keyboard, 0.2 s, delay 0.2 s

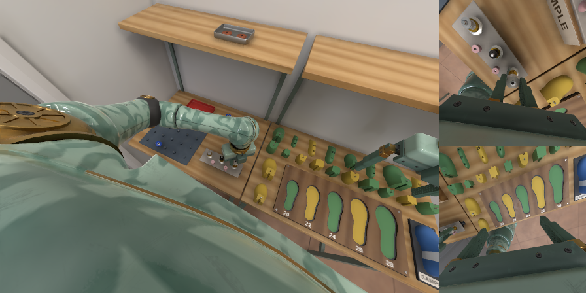R 402 338 113, 0 100 0, 84 0 -54, 110. L 65 546 253, 0 100 0, 97 0 24, 26. Base. Head 32 59. Camera 630, 0 86 51, 100 0 0

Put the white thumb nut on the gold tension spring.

L> e18 x10
